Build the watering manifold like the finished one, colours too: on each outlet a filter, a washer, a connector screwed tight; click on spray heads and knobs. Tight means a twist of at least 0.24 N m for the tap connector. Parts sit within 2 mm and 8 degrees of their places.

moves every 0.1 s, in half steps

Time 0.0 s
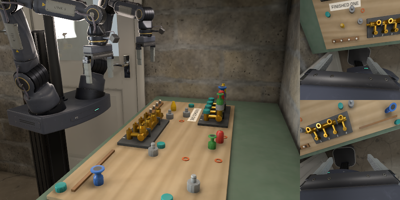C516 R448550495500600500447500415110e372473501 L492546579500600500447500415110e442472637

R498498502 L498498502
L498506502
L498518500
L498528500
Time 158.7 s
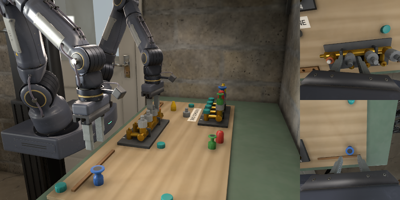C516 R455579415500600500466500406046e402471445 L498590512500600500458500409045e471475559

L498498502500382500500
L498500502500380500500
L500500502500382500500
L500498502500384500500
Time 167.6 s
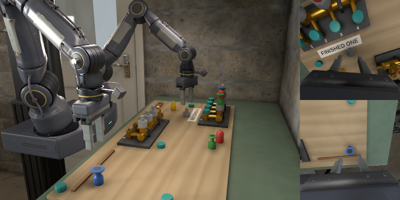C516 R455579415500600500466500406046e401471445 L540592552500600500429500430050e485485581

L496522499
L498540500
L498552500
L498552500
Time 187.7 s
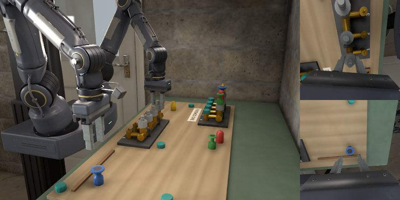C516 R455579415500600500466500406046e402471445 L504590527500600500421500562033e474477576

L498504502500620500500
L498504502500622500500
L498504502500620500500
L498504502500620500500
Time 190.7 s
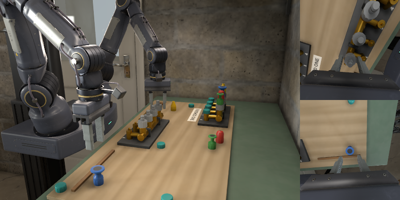C516 R455579415500600500466500406046e401471445 L504590528500600500400500496045e473476574

L498498500500380500500
L498500502500382500500
L500500502500380500500
L500498502500380500500
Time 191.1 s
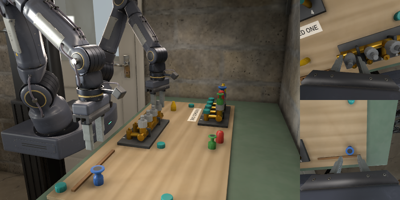C516 R455579415500600500466500406046e401471445 L504590528500600500440500420045e470475570

L498498500500382500500
L498500500500380500500
L498500502500380500500
L498498502500378500500
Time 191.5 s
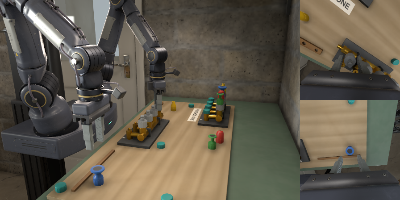C516 R455579415500600500466500406046e401471445 L504590527500600500527500404045e467473565

L498498502500382500500
L500500502500384500500e480494464
L500500502500380500500
L498498500500384498500
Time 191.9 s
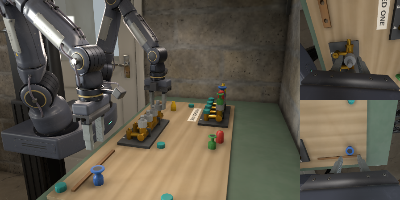C516 R455579415500600500466500406046e401471445 L504590527500600500592500460045e462472558

L498498502500384498500
L498500502500382500500
L500500502500384500500
L500500502500388500500
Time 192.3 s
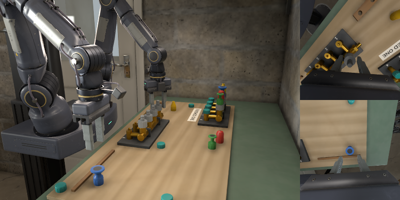C516 R455579415500600500466500406046e401471445 L504590527500600500589500545045e457472550

L498498502500404500500
L498498502500432500460
L500500502500468500460
L500500502500492500460
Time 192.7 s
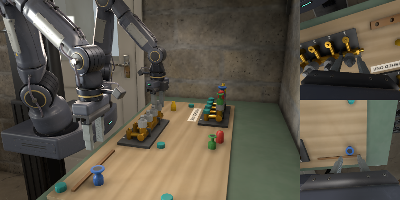C516 R455579415500600500466500406046e401471445 L504590528500600500564500577045e454472544

hold
hold
L498500502500502498466
hold
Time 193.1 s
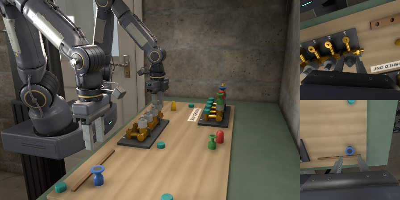C516 R455579415500600500466500406046e401471445 L504590527500600500564500577033e454472544

hold
L500500502500518500500
L500500502500552500500
L500500502500584500500
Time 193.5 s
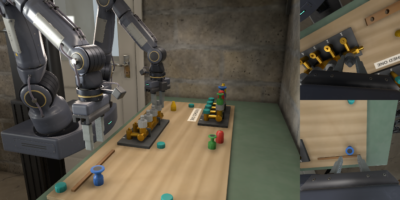C516 R455579415500600500466500406046e401471445 L504590527500600500582500557033e455472546

L500500502500604500500
L500500502500614500500
L500500502500618500500
L500500502500618500500
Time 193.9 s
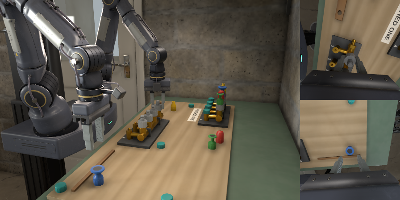C516 R455579415500600500466500406046e402471445 L504590527500600500597500476033e460472554

L500500502500620500500
L500500502500618500500
L500500502500618500500
L500500502500620500500
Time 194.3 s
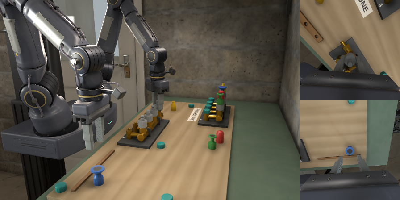C516 R455579415500600500466500406046e402471445 L504590527500600500543500410033e464473562

L500500502500620500500
L500500502500620500500
L500500502500620500500
L500500502500620500500
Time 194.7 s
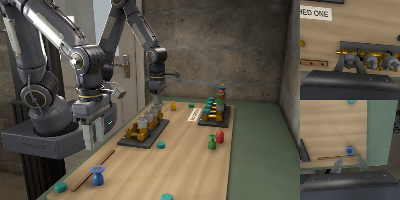C516 R455579415500600500466500406046e402471445 L504590527500600500455500411033e468474567

L500500502500618500500
L500500502500618500500
L500500500500618500500
L500500500500618500500
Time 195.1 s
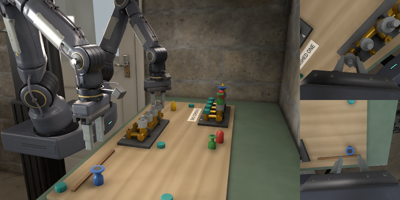C516 R455579415500600500466500406046e402471445 L504590528500600500402500479033e471475572

L500500500500620500500
L500500500500618500500
L500500500500616500500
L498500502500618500500
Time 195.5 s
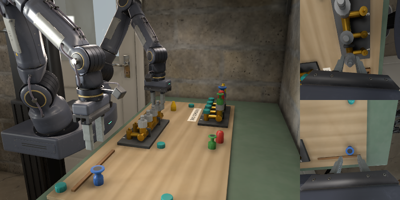C516 R455579415500600500466500406046e402471445 L504590528500600500422500563033e474477576

L498500502500620500500
L498500502500618500500
L498500502500620500500
L498500502500618500500
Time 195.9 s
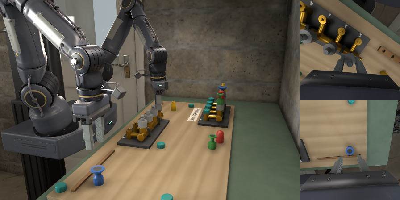C516 R455579415500600500466500406046e401471445 L504590527500600500500500600033e477480580

L498500502500618500500
L498500502500612500500
L498500502500598500500
L498500502500568500500
